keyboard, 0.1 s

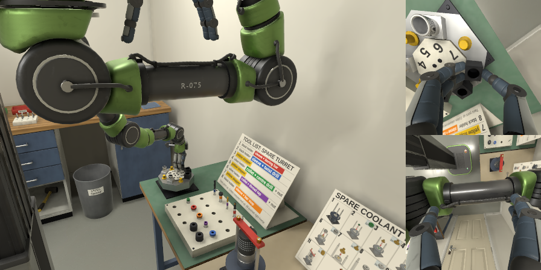R -52 23 497, 0 100 0, 90 0 44, 126, tips 0 -75 146, 12 74 147, -12 74 147. L -120 745 1324, -1 100 -2, 33 2 94, 26, tips 0 22 145, 12 -21 147, -12 -21 147. Base. Camera 1639, 0 39 92, 100 0 0

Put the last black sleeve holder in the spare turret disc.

L> z6 thumb 0 1 0 index 0 -1 0 middle 0 -1 0
